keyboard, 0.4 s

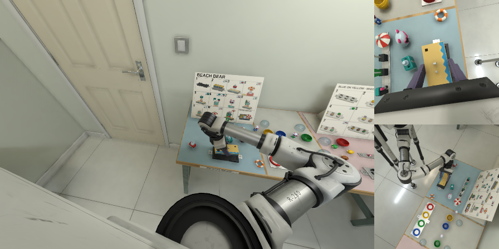R 206 557 352, 54 84 -5, -8 0 -100, 55. Base. Head 19 47. Camera 1420, 0 73 68, 100 0 0

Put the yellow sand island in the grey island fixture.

> d3 f29 s3 e4 x10
